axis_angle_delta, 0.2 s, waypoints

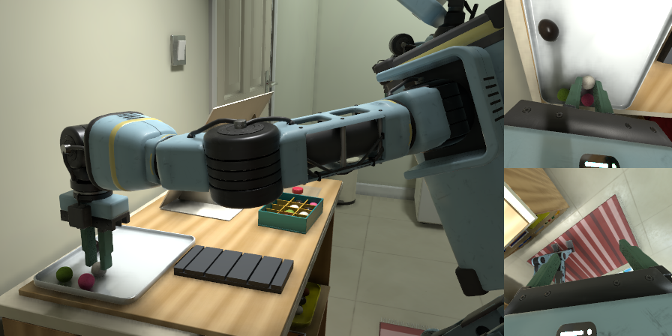R 402 -459 215, -1 -1 -100, 0 -100 1, 110. L 502 587 46, -1 0 -100, -96 -27 1, 22. Base. Camera -160 991 423, 60 -75 -27, -78 -63 2

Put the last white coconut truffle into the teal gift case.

right position: 0.0 0.0 0.0
left position: -0.1 -0.3 2.5; gripper: 1.9
base: 0.0 0.0 0.0
